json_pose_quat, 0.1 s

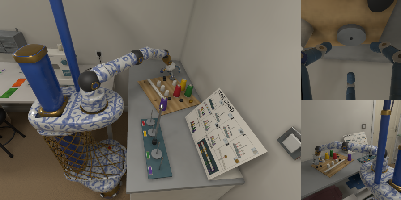R 679 480 907, 54 15 -83, 19 94 29, 81, tips 0 -48 147, 42 24 147, -42 24 146. Base. Camera 274 -671 1603, 13 74 -66, 99 -10 9
{"arm": {"position": [0.679, 0.480, 0.907], "rotation": [0.268, 0.134, 0.947, 0.116], "gripper": 0.081, "thumb": [0.000, -0.048, 0.147], "index": [0.042, 0.024, 0.147], "middle": [-0.042, 0.024, 0.146]}, "base": [0.000, 0.000, 0.000]}

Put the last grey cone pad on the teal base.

{"arm": {"position": [0.680, 0.481, 0.906], "rotation": [0.274, 0.133, 0.945, 0.118]}}
